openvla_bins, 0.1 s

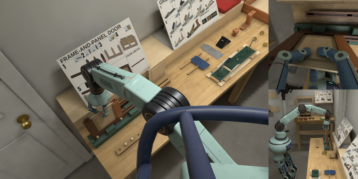R -148 106 969, 2 70 71, 99 -13 10, 16, tips 0 -15 146, 14 10 147, -13 8 150. Base. Camera 1890, -10 -56 -82

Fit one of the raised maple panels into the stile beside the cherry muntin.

128 128 128 128 128 128 25 128 128 127 127 129 128 123 132 130 128 128 128
